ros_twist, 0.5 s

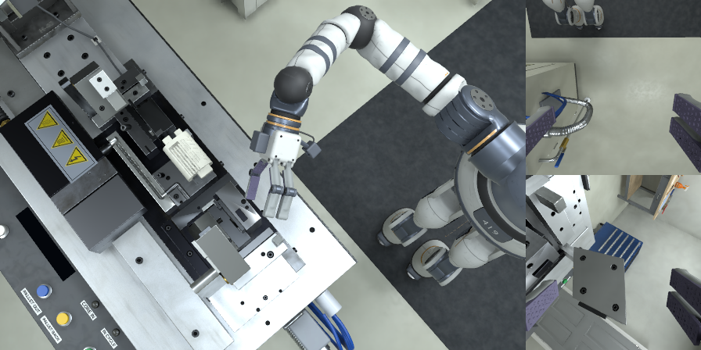R 464 -331 235, 77 53 -35, -2 56 83, 116. L 329 221 219, 0 0 -100, 0 100 0, 120. Camera 564 -190 1206, -14 -19 -97, -77 64 -1

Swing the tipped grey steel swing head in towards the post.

right_twist: {linear: {x: -0.002, y: -0.001, z: 0.001}, angular: {x: 0.00, y: 0.00, z: 0.00}}
right_gripper: {position: 0.116}
left_twist: {linear: {x: 0.000, y: 0.000, z: 0.000}, angular: {x: 0.00, y: 0.00, z: 0.00}}
left_gripper: {position: 0.120}
